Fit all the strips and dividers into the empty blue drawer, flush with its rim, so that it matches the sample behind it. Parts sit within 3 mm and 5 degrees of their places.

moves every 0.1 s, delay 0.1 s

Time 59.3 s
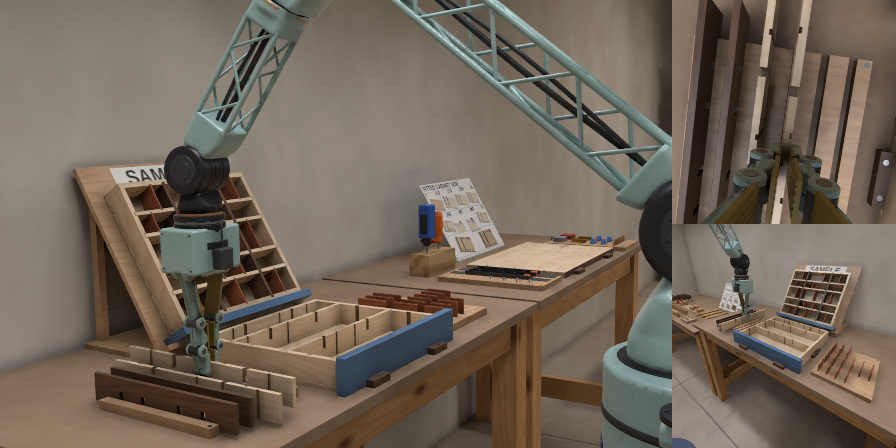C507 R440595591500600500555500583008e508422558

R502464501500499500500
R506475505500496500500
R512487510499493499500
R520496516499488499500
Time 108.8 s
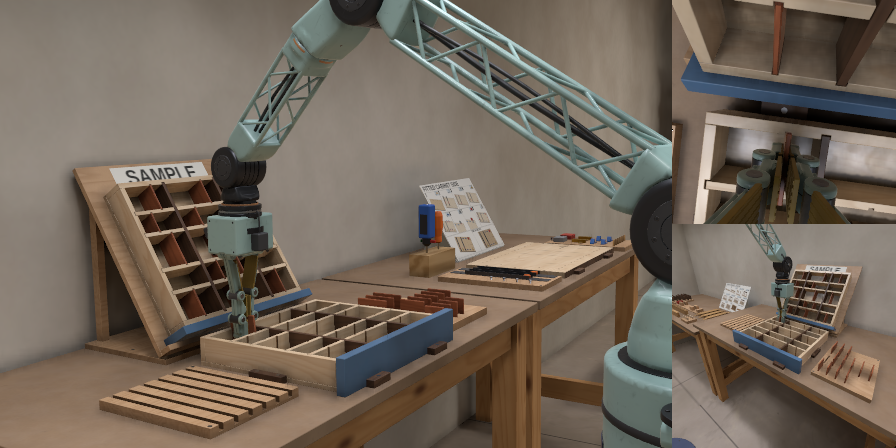C507 R448600656499600501556500583003e517440595

R501500499499500499510
hold
hold
R500499500
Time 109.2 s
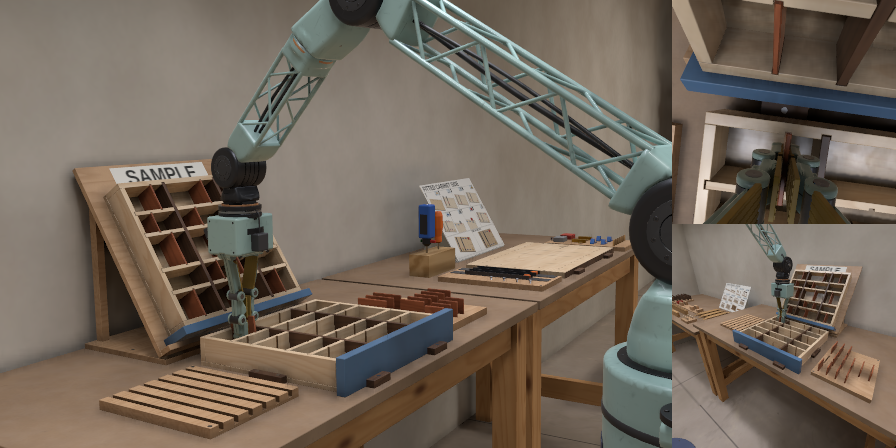C507 R449600656499600500556500583009e517440595

hold
R499496501498500498500
R499492501497500495500
R498489502495500493500
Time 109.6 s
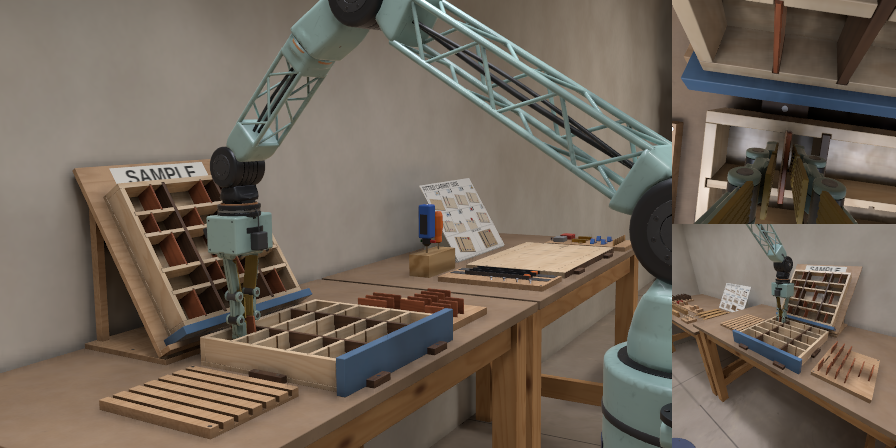C507 R449599656501600499556500583016e516441596

R498487501494500491500
R498490501495500492500
R499493500497500495500
R500496500
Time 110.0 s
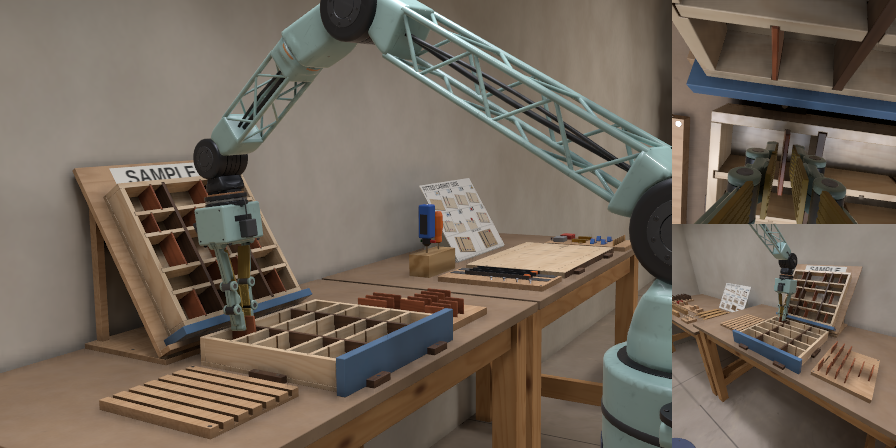C507 R448594656512599492556500583016e513447597

R500500500499500499500
hold
hold
R500500500502500502500
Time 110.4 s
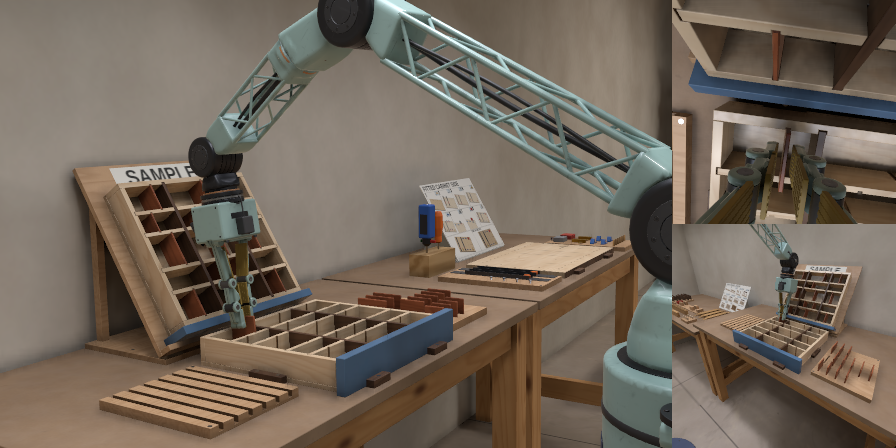C507 R448593656514599490556500583016e512448598

R501501500503500504484
hold
hold
hold
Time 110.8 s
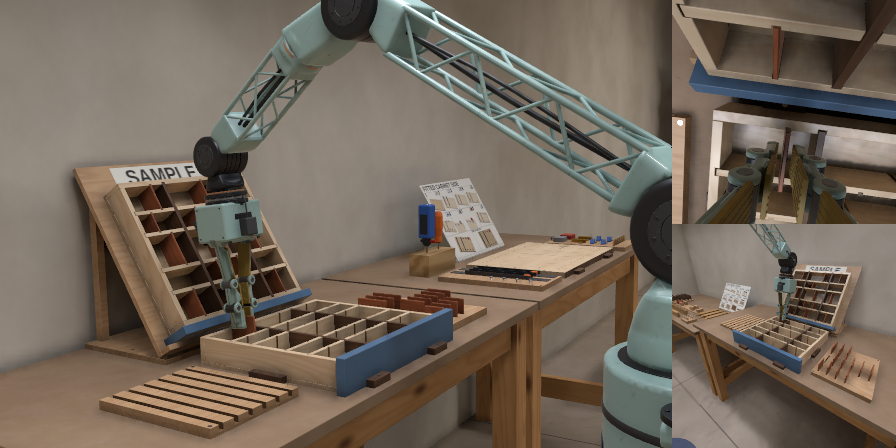C507 R448594656510599493556500583015e513445597

hold
hold
R500500500501500501500
R500501500502500503500
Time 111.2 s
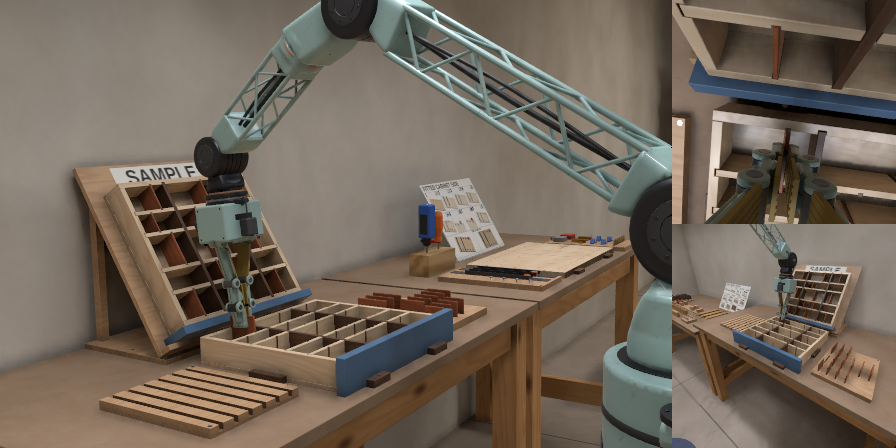C507 R448594656510599493556500583003e514445597

R501501499503500505500
R501502499504500506500
R501502499504500506500
R501503500
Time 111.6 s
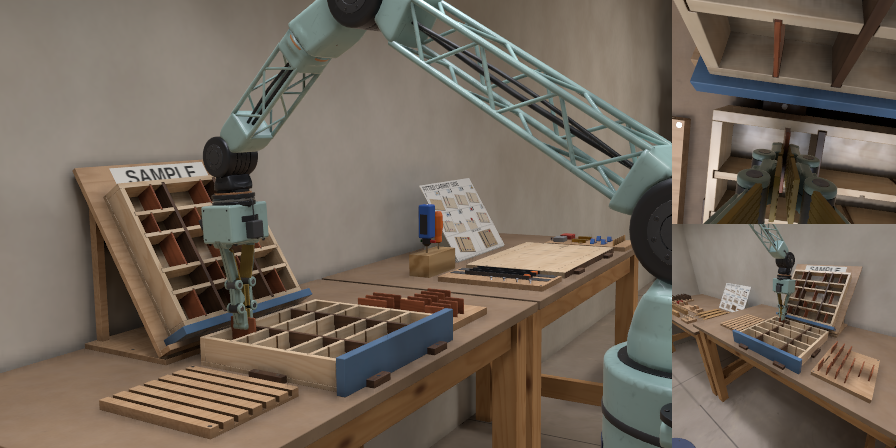C507 R448594656503600498556500583003e517440595

R500504500500500500500
R499509500
R500512500
R500513500
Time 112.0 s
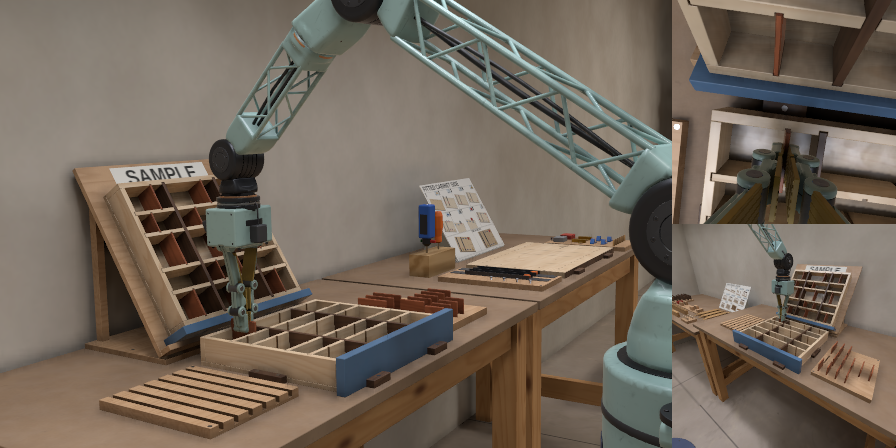C507 R449596656501600499555500583003e517439595

R500510500
R500507500
R500505500
hold
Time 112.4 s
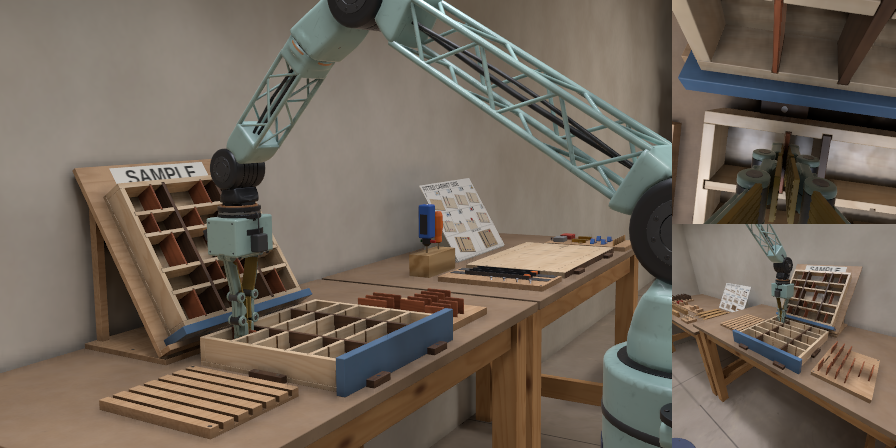C507 R449601656501600500555500583003e516441596

R500501500
hold
hold
R500501500500500501510
hold
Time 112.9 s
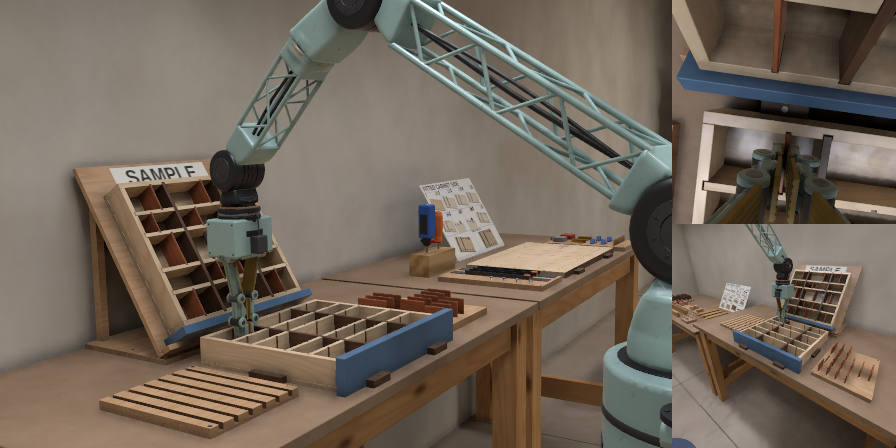C507 R449601656501600500555500583003e516441596

hold
hold
R500497500
R500493500
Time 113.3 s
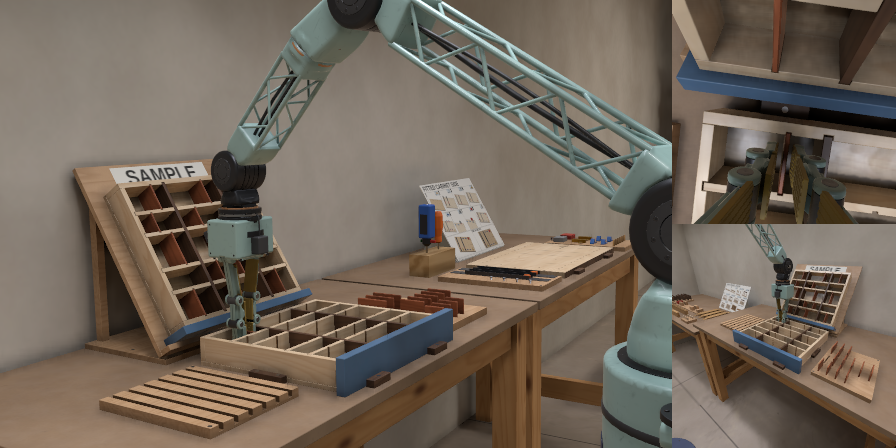C507 R449602656500600500555501583016e516441596

R500485500
R500476500
R503474502
R508482506500500499500
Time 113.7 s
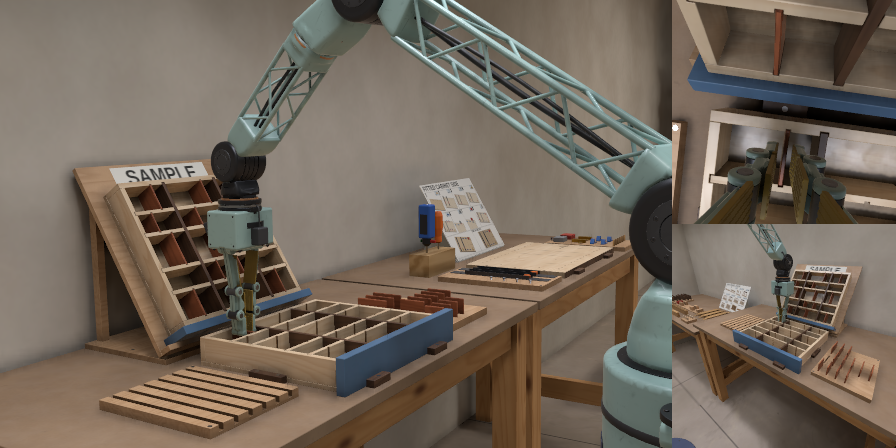C507 R449595656499600500555500583016e518437594

R518491512
R529497519
R538499526
R543500530
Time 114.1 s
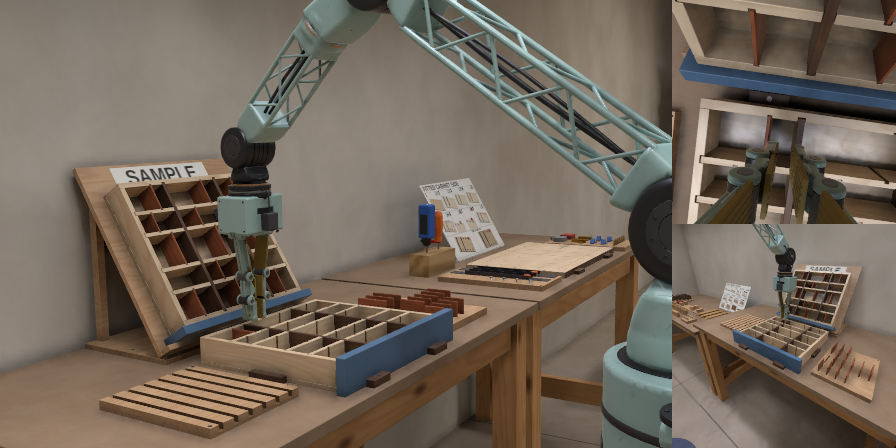C507 R456590661500600500555500583016e523434596

R545500531
R546500531
R546500531
R546500531
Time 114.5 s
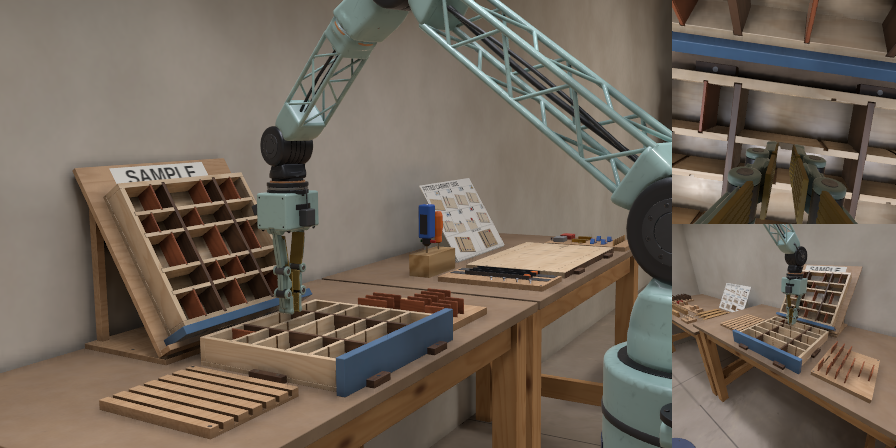C507 R475590674499600499555501583016e534432604

R546500531
R546501531
R546500531
R546500531
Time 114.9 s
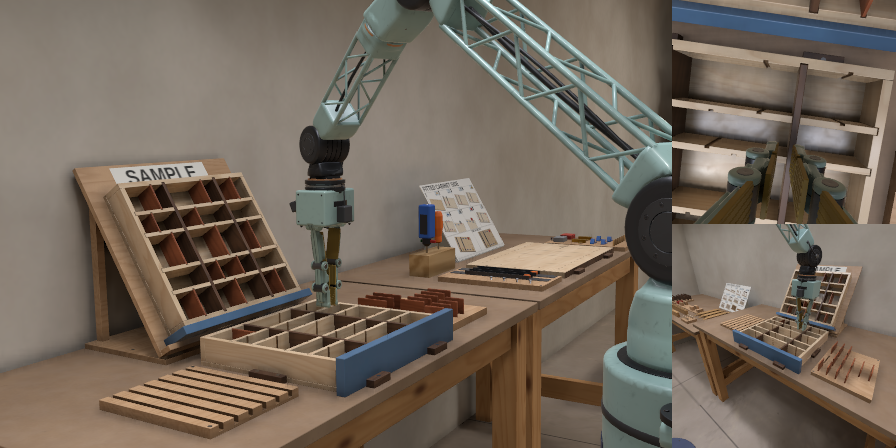C507 R494590688499600499555501583016e546431612

R546500531
R546500531
R546500531
R546500531
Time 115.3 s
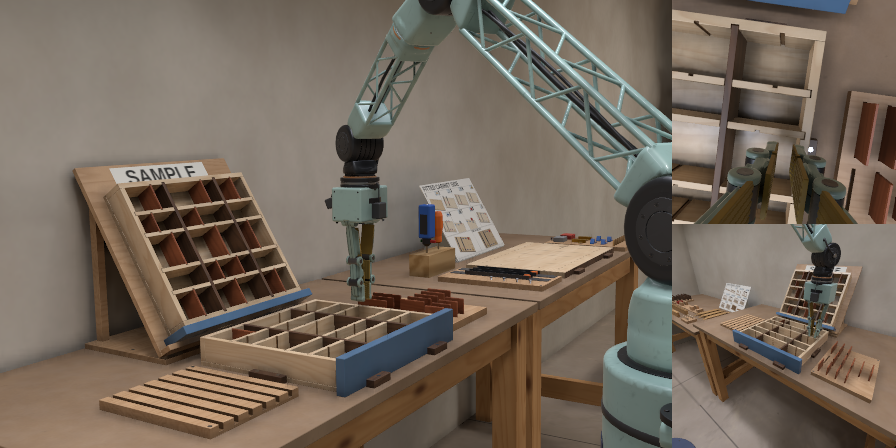C507 R514590702499600499555501583016e558433620

R545501531
R544502530
R538505525
R530506520
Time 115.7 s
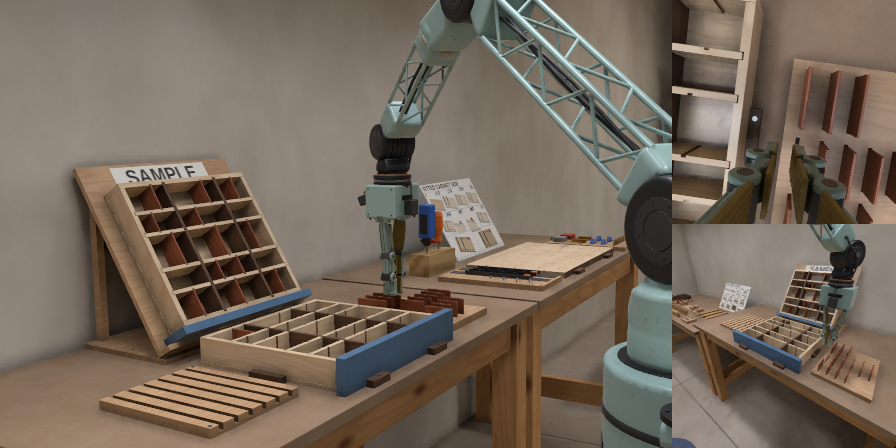C507 R533590715499600499555501583016e569436628

R520506513
R510504508
R504502503
hold
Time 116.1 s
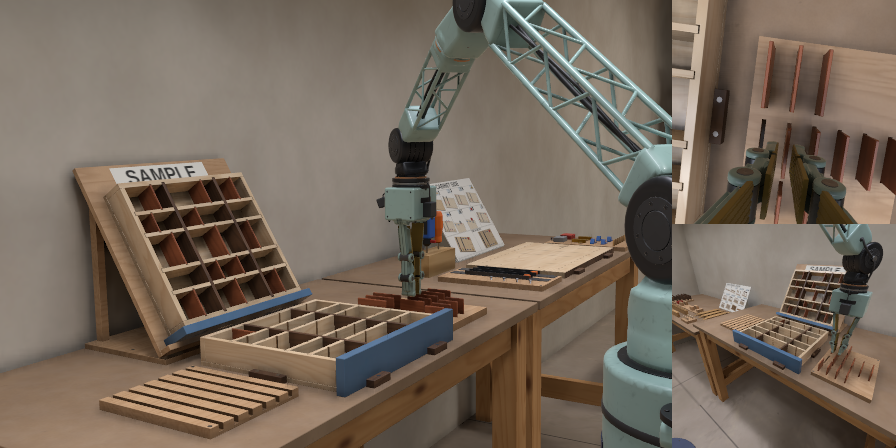C507 R543593722499600499555501583016e574439632

hold
hold
hold
R500506500
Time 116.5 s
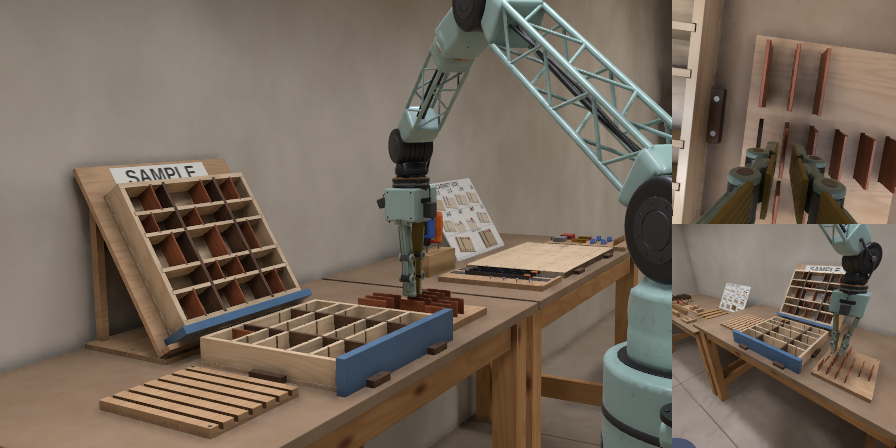C507 R543593722500600500555500583016e574439632

R500513500
R500519500
R500518500
R500513500
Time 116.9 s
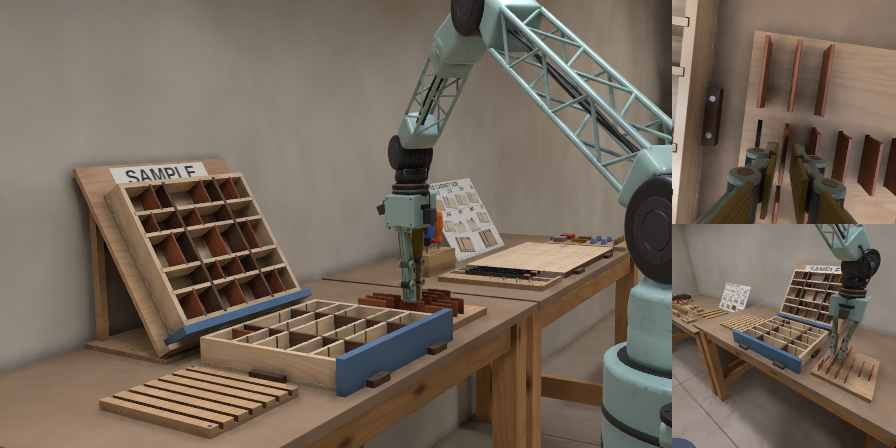C507 R543598722500600499555500583016e573441634

R500507500
hold
R500501500
R500501500500500500484
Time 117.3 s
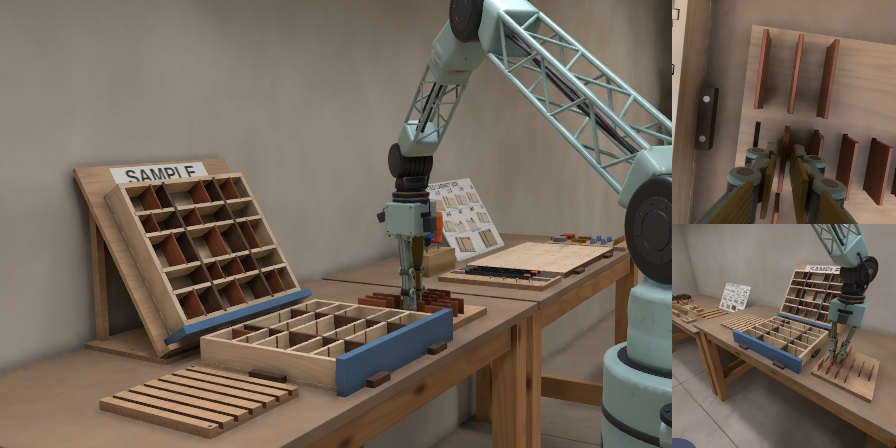C507 R543601722500600500555500583016e573443635

hold
hold
hold
hold
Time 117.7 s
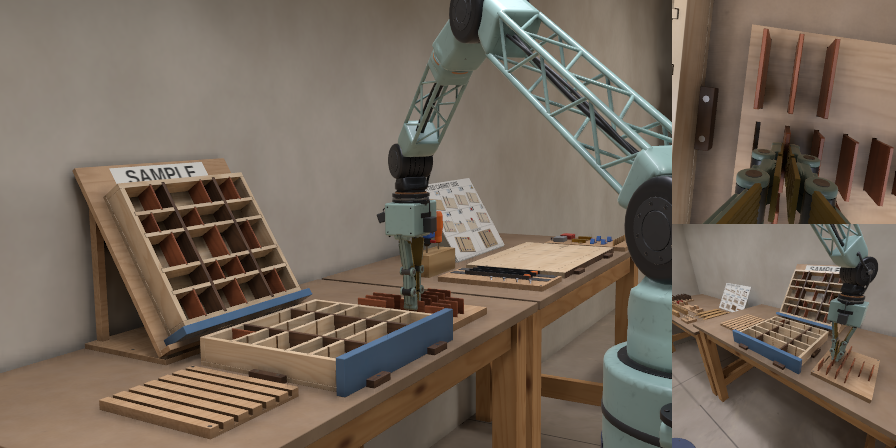C507 R543602722500600500555500583004e573443635

hold
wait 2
R500496500
R500492500
R500481499
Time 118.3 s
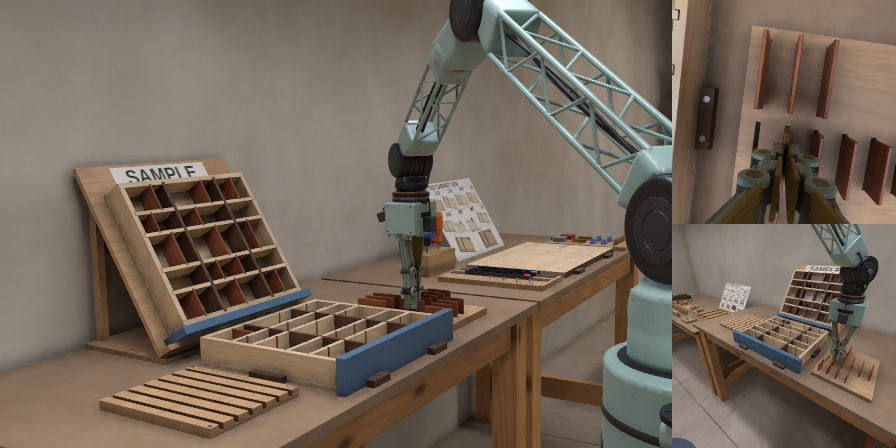C507 R543601722500600500555500583003e573443635

R500473500
R499466499
R497469499
R489479495
